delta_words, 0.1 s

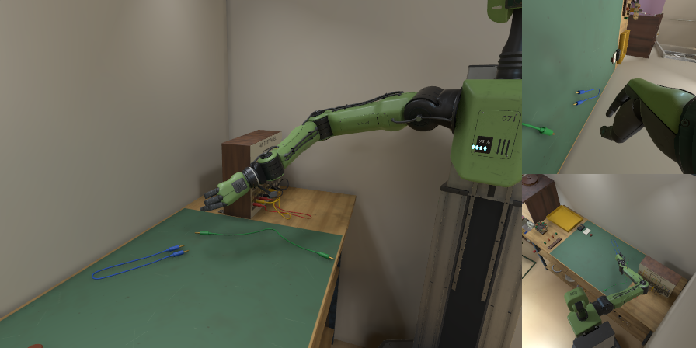R -156 355 869, -82 49 30, -33 1 -94, 10, tips 15 30 124, 15 65 125, 7 44 74, -10 40 66. Base. Camera 478, 0 28 96, 100 -1 0

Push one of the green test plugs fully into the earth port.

R left 29 up 1 away 18 tipaway 1 ccw 3 tipleft 3 open 1t500500500i500500500m500500500r500500500 B500500500
